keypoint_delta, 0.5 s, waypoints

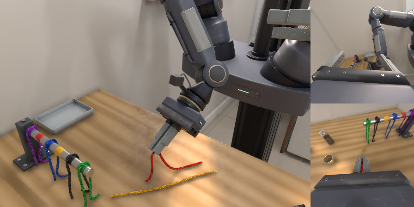R 1 418 481, -62 59 -52, -65 0 76, 4. L 213 127 464, -88 7 47, 45 44 78, 110. Camera 1313, 0 52 85, 100 0 0

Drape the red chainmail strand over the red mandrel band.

R421407523517499486519498475 L500500500499500500499500500
